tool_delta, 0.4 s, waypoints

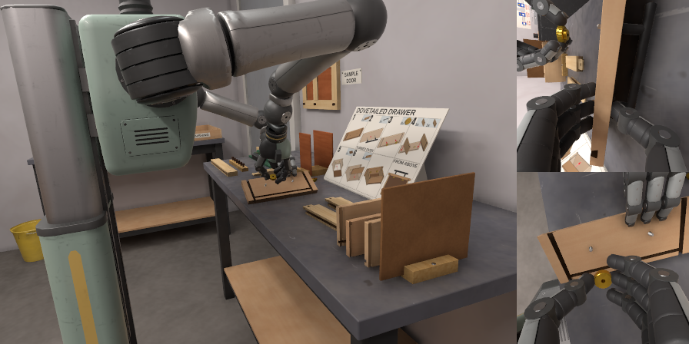R 28 251 1034, -9 86 50, 99 3 13, 18, tips 0 -18 145, 23 14 146, 0 17 147, -23 10 146. L 78 287 1142, 20 47 -86, -16 88 45, 12, tips 0 15 144, 23 -14 146, 0 -14 146, -23 -15 146. Base. Camera 1141, -2 22 97, 100 7 0

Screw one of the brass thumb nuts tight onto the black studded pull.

R516482520501503494484t500510497i500497499m500491497r500498499 L500500500500500500488t500479489i500511496m500513494r500511495
